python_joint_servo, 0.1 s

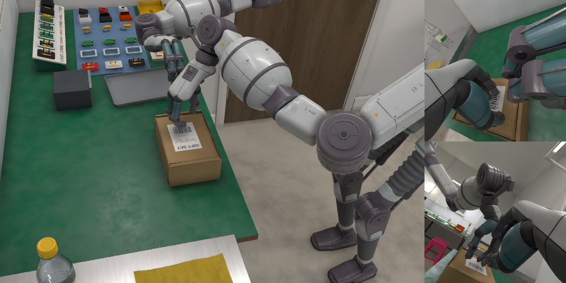R joints 73 40 -55 64 -24 78 84, 755 -155 977, -7 83 -56, -3 55 83, 38, tips 21 29 153, 30 88 154, 6 87 154. L joints 82 15 -70 92 30 -108 97, 744 -59 916, -9 -6 -99, -81 -58 11, 40, tips 21 -29 154, 30 -91 155, 6 -89 154. Torso joints 491. Base. Camera 980 914 1731, -23 -70 -68, -96 26 6
right.servo_j([1.266, 0.700, -0.966, 1.123, -0.424, 1.361, 1.458])
right.gripper.move(0.038)
right.move_thumb(0.021, 0.029, 0.153)
right.move_index(0.030, 0.088, 0.154)
right.move_middle(0.006, 0.087, 0.154)
left.servo_j([1.435, 0.261, -1.219, 1.611, 0.527, -1.878, 1.690])
left.gripper.move(0.040)
left.move_thumb(0.021, -0.029, 0.154)
left.move_index(0.030, -0.091, 0.155)
left.move_middle(0.006, -0.089, 0.154)
torso.move(0.491)
base.move(0.000, 0.000, 0.000)

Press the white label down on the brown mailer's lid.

right.servo_j([1.264, 0.698, -0.967, 1.120, -0.424, 1.362, 1.456])
right.gripper.move(0.056)
right.move_thumb(0.021, 0.019, 0.153)
right.move_index(0.030, 0.098, 0.154)
right.move_middle(0.006, 0.097, 0.154)
left.servo_j([1.459, 0.316, -1.179, 1.661, 0.591, -1.905, 1.664])
left.gripper.move(0.057)
left.move_thumb(0.021, -0.018, 0.154)
left.move_index(0.030, -0.098, 0.155)
left.move_middle(0.006, -0.098, 0.154)
torso.move(0.492)
base.move(0.000, 0.000, 0.001)
